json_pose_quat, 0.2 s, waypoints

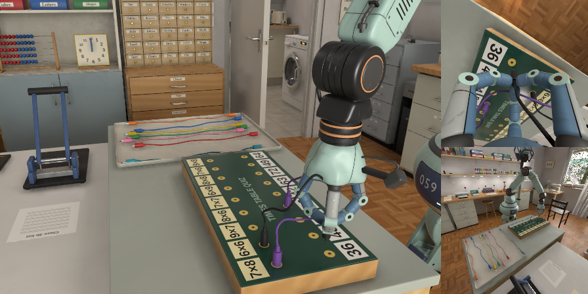R 464 157 95, 1 -1 -100, 100 1 1, 8, tips 0 -13 132, 10 6 132, -10 6 132. Base. Camera 765 611 436, -24 -90 -37, -97 26 0
{"arm": {"position": [0.464, 0.157, 0.095], "rotation": [0.005, 0.704, 0.710, 0.001], "gripper": 0.008, "thumb": [0.000, -0.013, 0.132], "index": [0.010, 0.006, 0.132], "middle": [-0.010, 0.006, 0.132]}, "base": [0.000, 0.000, 0.000]}

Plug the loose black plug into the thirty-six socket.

{"arm": {"position": [0.458, 0.161, 0.088], "gripper": 0.000, "thumb": [0.000, -0.007, 0.128], "index": [0.002, 0.001, 0.126], "middle": [-0.001, 0.001, 0.126]}}
